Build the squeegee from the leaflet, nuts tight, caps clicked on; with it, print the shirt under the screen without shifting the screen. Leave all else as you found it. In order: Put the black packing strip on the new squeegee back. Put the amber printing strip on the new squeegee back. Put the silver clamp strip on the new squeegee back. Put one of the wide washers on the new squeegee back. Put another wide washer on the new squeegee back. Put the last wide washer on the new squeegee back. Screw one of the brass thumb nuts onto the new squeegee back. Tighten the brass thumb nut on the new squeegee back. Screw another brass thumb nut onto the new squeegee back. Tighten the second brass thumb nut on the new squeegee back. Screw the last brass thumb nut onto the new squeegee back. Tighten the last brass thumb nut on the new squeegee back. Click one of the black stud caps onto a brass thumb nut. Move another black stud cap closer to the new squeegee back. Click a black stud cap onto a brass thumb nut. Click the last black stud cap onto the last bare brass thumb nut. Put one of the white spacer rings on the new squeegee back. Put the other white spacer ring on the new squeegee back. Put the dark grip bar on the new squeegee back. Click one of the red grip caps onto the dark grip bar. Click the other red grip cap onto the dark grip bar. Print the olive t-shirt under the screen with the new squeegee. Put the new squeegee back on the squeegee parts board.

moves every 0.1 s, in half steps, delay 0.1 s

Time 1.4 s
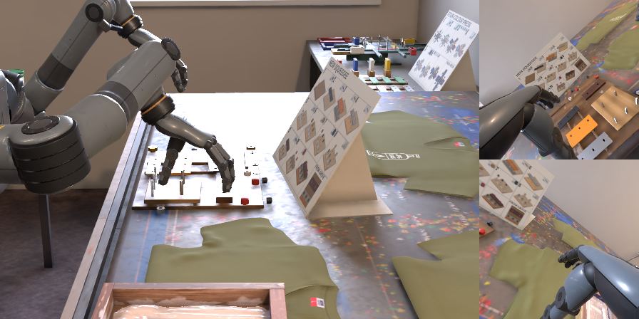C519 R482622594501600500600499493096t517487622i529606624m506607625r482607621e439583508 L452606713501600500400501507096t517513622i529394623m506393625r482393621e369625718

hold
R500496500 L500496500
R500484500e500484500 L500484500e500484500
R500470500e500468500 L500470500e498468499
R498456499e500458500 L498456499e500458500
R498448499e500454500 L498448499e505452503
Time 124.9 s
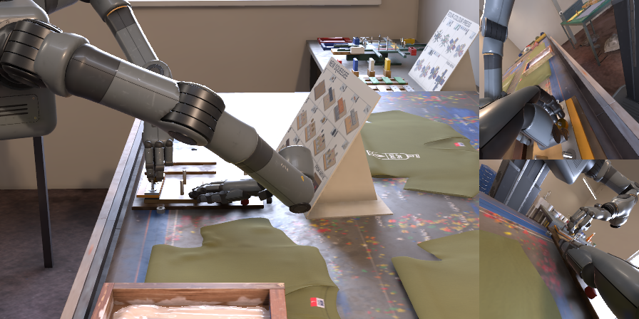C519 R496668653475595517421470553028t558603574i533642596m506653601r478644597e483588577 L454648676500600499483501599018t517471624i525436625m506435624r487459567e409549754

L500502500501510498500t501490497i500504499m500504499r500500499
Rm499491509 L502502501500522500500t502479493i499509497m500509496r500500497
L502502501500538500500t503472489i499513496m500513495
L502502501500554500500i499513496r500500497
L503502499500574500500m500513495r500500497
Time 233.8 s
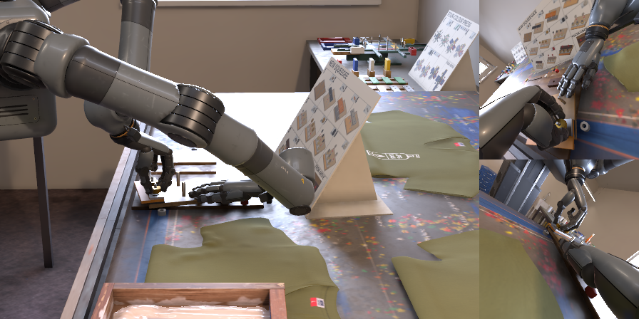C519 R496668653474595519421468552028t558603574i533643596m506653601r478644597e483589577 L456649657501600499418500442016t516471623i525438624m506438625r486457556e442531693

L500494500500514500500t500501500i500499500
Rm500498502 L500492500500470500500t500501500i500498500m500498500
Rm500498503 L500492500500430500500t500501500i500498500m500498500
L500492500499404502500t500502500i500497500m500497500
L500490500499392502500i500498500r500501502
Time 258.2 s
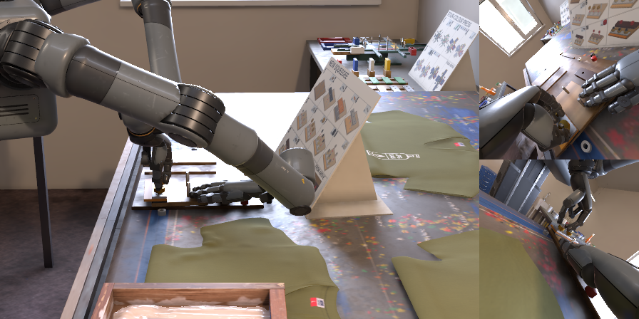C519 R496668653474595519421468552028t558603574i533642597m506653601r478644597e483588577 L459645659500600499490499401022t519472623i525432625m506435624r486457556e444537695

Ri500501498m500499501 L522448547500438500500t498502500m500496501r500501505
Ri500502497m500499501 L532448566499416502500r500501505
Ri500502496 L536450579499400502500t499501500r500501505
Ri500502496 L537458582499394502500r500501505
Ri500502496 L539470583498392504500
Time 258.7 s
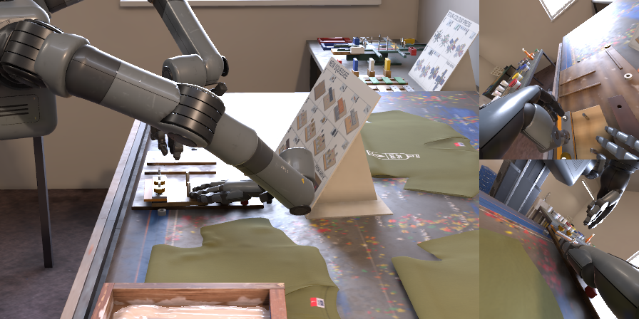C519 R496668653474595519421468552028t558603574i533642597m506653601r478644597e483588577 L467631676500600498562498422026t517474623i525431625m506431624r487459565e440536713

Ri500502495 L539484583498392504500e478526568
L537496582498392504500e477528563
Ri500502495 L537502582499394502500
Ri500501498 L539502583498392504500
Ri500502498m500498502 L537500582498394504500
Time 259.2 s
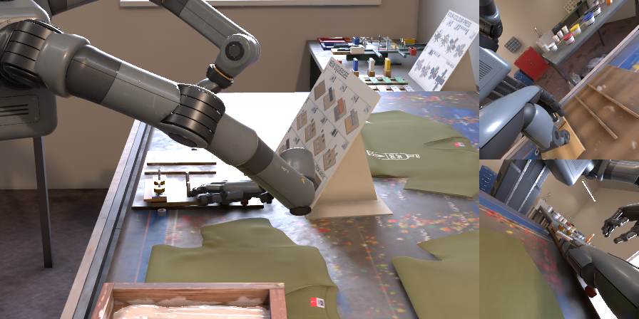C519 R496668653474595519421468552029t558603574i534644593m506653601r478644597e483588577 L478629697500600496599501512026t517474623i525431625m506431624r487459566e434545731

Ri500499502 L537502582498394504500
Ri500499503 L537502582498394504500
L537500582498392504500e456522551
Ri500499503m500498502 L537500582498392504500e454510546
Rm500498503 L538500580498394504500
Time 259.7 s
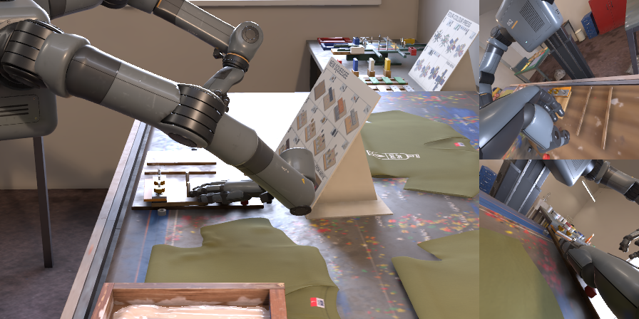C519 R496668653474595519421468552028t558603574i533644596m506653601r478644597e483588577 L489629719500600494543506590026t517474623i525431625m506431625r487459566e423552745

L538502580499394506500
L538502580499394506500
Rm500499502 L538504580499394506500
Ri500501498 L537508578499394506500
L535522572499402506500
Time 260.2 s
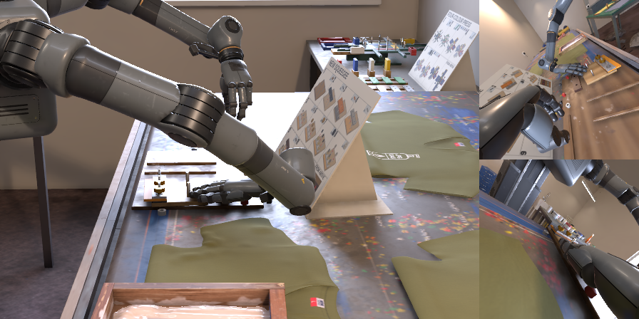C519 R496668653474595519421468552028t558603574i533643597m506653602r478644597e483589577 L499630741499600491448507585026t517474623i525431625m506431625r487459566e411553754

Ri500500499m500496504 L533540569500406504500e478496511
Rm500499501 L533558564502410505500e491504504
Rm500496504 L532566561501414507500e505514498
Ri500499501m500498501 L529566555500422504500
Rm500499501 L526558549502432505500
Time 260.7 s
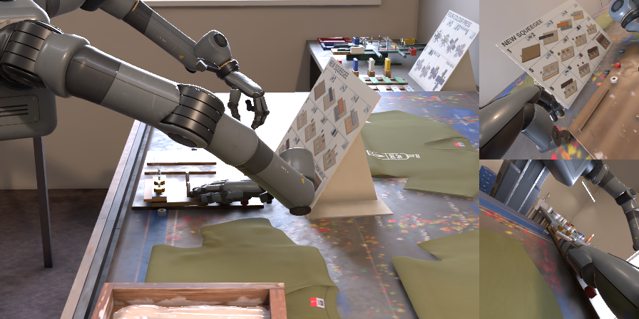C519 R496668653474595519421468552028t558603574i533643596m506652602r478644597e483589577 L508644759500599489402502519026t517474623i525431625m506431625r487459566e410555755

Ri500499502m500499500 L519542531503452504500
Ri500500501m500499500 L511522513502474501500
L505510503
Ri500500499m500498502 L503502499503498499500
Ri500501499m500499502
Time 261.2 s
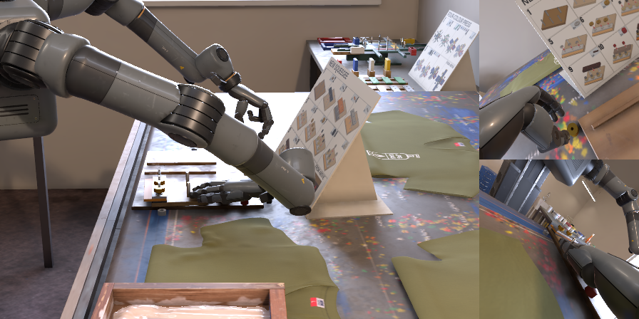C519 R496668653474595519421468552028t558603574i533642597m506652601r478644597e483588577 L511651764501599489400500494027t517474623i525431625m506431625r487459566e413557753

Rm500499501
Ri500500499m500498502
Ri500499501
Ri500499500
Ri500500499m500499502
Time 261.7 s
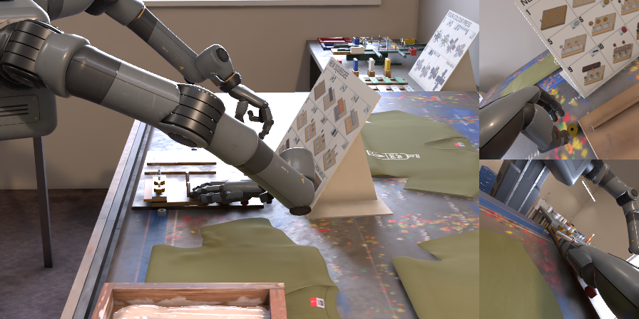C519 R496668653474595519421468552028t558603574i533642597m506652601r478644597e483588577 L511651764501599490400500494027t517474623i525431625m506431625r487459566e413557753

hold
Rm500498503
Ri500500501m500499502
L497504496
Ri500500501 L495508493
Rm500500501 L492516489
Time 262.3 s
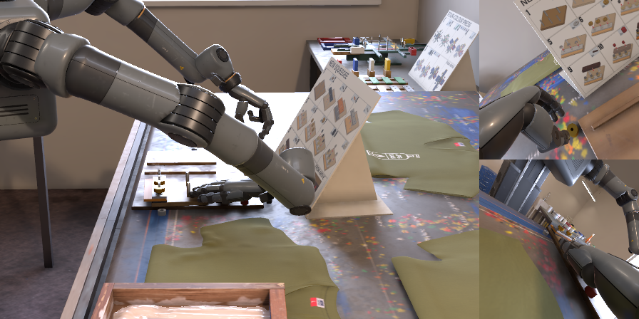C519 R496668653474595519421468552028t558603574i533643597m506653601r478644597e483588577 L511651763501599490400500494027t517474623i525431625m506431625r487459566e413557753

Rm500500499 L490524485
L491526488
Rm500499500 L496522495
Rm500499501 L499516497
Ri500500499 L499510497i500502500m500501500
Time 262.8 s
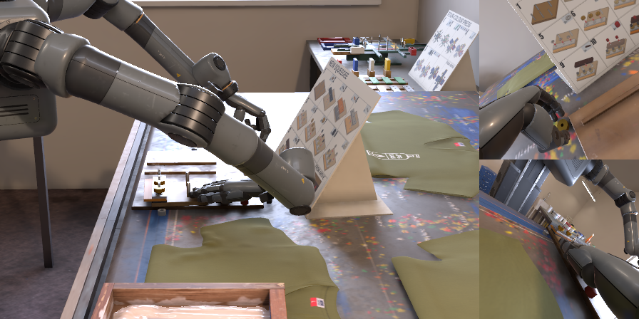C519 R496668653474595519421468552028t558603574i533642597m506652602r478644597e483588577 L509657761501599490400500494027t517474623i526431625m506431625r487459566e413560753

Rm500500499 L501504498t500496500i499506499m500505500
L500502500
Rm500501498 Li499506500m500505500
Rm500501498 Lt499500500m500505500
Rm500501498 Lt500498499i500500499m500502499
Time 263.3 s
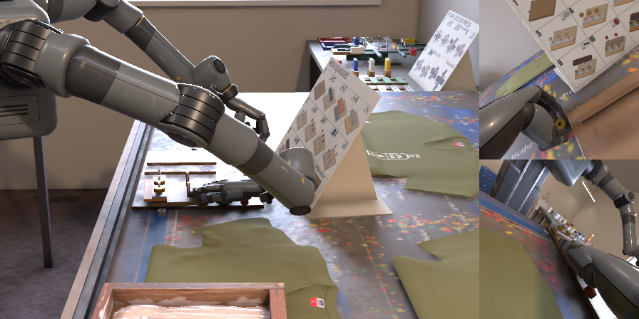C519 R496668653474595519421468552028t558603574i533642596m506652603r478644597e483589577 L509658761501599490400500494019t517472623i525437625m506436625r487459566e413561753

Rm500501497 Lt501491498i500502498m500503498r500500498
Rm500501497 Lt502485496i500504498m500505497r500500497
Rm500501496 Lt501485496
Rm500502495 Li499506498m500507497r500500497
Rm500502495 Lt501488497i499507498m500508497r500500497
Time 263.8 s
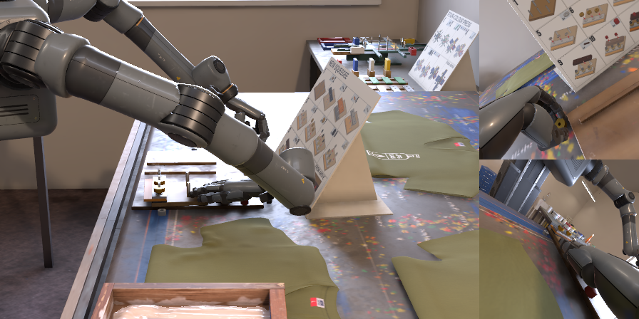C519 R496668653474595519421468552028t558603574i533642596m506654601r478644597e483589577 L509658761501599490400500494016t517469623i525437624m506436624r487459563e413561753

Rm500501498
Ri500501500m500498503 Lr500500497
hold
Ri500499501m500497504 L500498500
Ri500499500 L498494499t501487496r500499498
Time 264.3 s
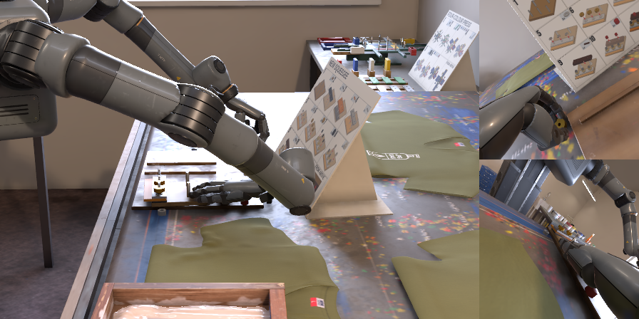C519 R496668653474595518421468552028t558603574i533643596m506653600r478644597e483588577 L509658761501599490400500494016t517470623i525438624m506437624r487459559e413561753

Ri500500499m500498503 L495484493500508500500
Ri500500501m500500501 L490474485501518498500
Ri500501500m500499502 L478464465502538496500t502487496r500499499
Rm500499502 L464458441505562496500
Rm500500501 L454456426505582496500
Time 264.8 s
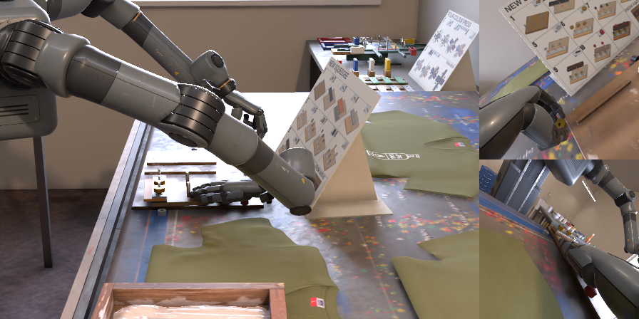C519 R496668653474595519421468552028t558603574i533643596m506653601r478644597e483588577 L506652755501600491401502515016t517470623i525438624m506437624r487458557e407557756

Ri500498502 L447458418505592496500
Ri500500499 L444464414505596496500
Ri500501498m500499501 L445468410505598496500
Rm500501498 L446474408504600497500
Ri500502497m500500499 L444482407504604500500
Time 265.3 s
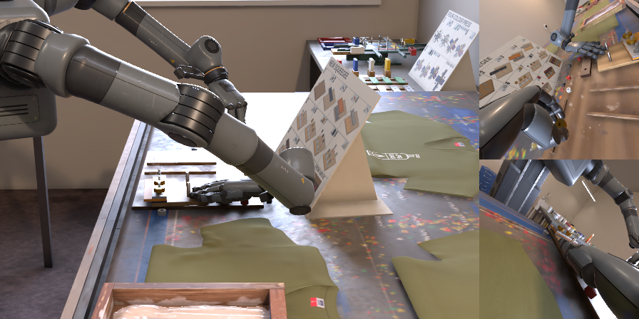C519 R496668653474595519421468552028t558603574i533641598m506653602r478644597e483588577 L491642734501600497446503584016t517470623i525438624m506437624r486458557e405553757

Ri500502496m500499500 L443486405505604503500e546482475
Ri500502496m500499501 L442488406505604503500
Ri500501496 L442490406504602505500
Ri500501496m500499502 L443492409506600506500
Ri500499499m500499501 L447498414506594506500
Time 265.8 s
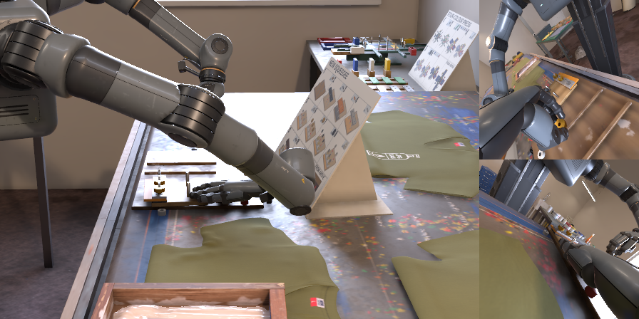C519 R496668653474595518421468552028t558603574i533643596m506653601r478644597e483589577 L475639709500600503537497593016t517470623i525438624m506437624r486458557e417548749

L449504419505588507500e564486446
Ri500500501m500499501 L451508423505586507500
L453508424505584507500
Ri500500501m500499502 L458508431504574509500
L463508438502564508500
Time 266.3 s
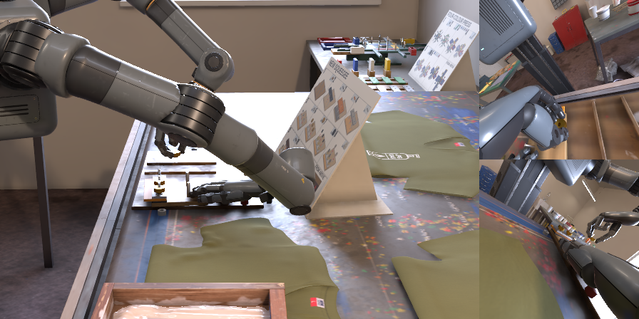C519 R496668653474595518421468552028t558603574i533643596m506653601r478644597e483588577 L462640689500600508593497537016t517470623i525438624m506437624r486458557e432546734

L473506458502544505500
L485502478501526503500
L495500493
L498500499500502500500
hold
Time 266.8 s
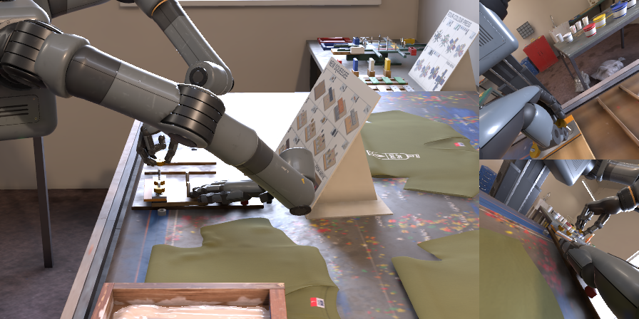C519 R496668653474595519421468552028t558603574i533642596m506653601r478644597e483588577 L457641682499600510600500509016t517470623i525438624m506437624r486458557e436546728

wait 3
Rm500499501
hold
Rm500499500
hold
hold
Ri500500501m500498501 L497502501498500499500
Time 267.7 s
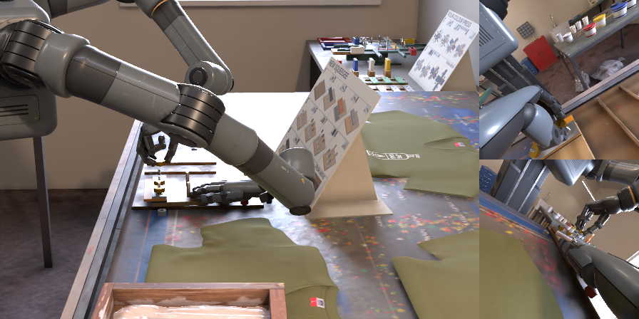C519 R496668653474595518421468552028t558603574i533642596m506653600r478644597e483588577 L457641682499600510600500509016t517470623i525438624m506437624r486458557e436546728

Rm500499501 L496506503497500496500
Rm500500501 L495510504496500495500
Rm500501499 L495510504
Ri500499501m500499501 L497506501498500499500
Rm500498502
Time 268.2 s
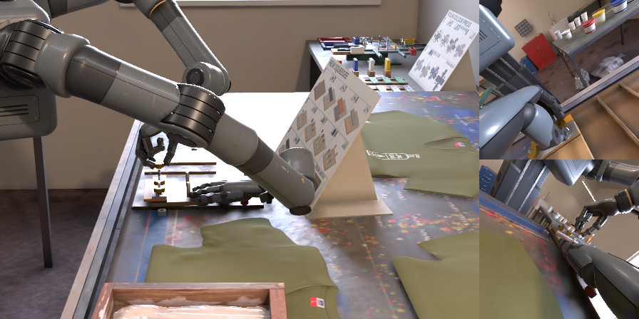C519 R496668653474595518421468552028t558603574i533643597m506653600r478644597e483588577 L456643682501600508600498509016t517470623i525438624m506437624r486458557e435547730

Rm500499501
Ri500500499m500501500
Ri500501498m500500501
Ri500500499
hold
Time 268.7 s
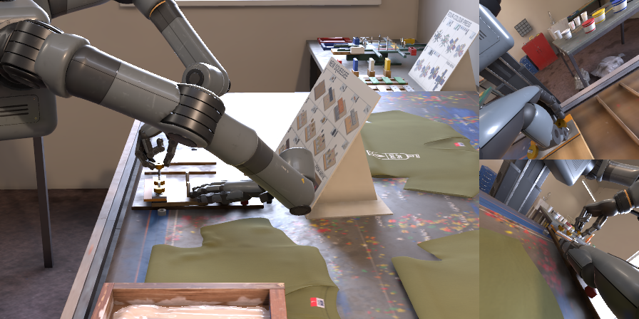C519 R496668653474595518421468552028t558603574i533642596m506654601r478644597e483588577 L456643682502600507600498509016t517470623i525438624m506437624r486458557e435547730

Ri500499501m500499501
Ri500501500
hold
Ri500500501m500499501
Ri500501499 L499502502498500499500
L497502501496500500500
Ri500500499m500498502 L497504501496500500500
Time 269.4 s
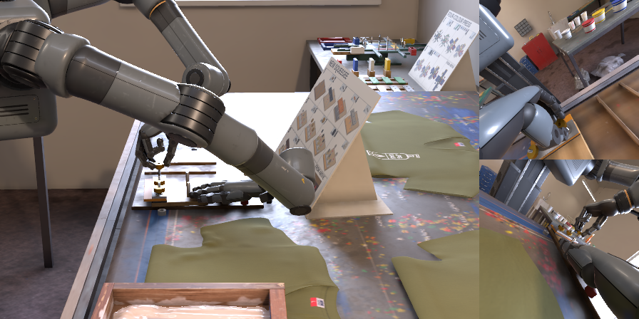C519 R496668653474595518421468552029t558603574i533643596m506653601r478644597e483588577 L456644682502600507600498509016t517470623i525438624m506437624r486458557e435547731

L500506500
L500506500
L500506500
hold
hold
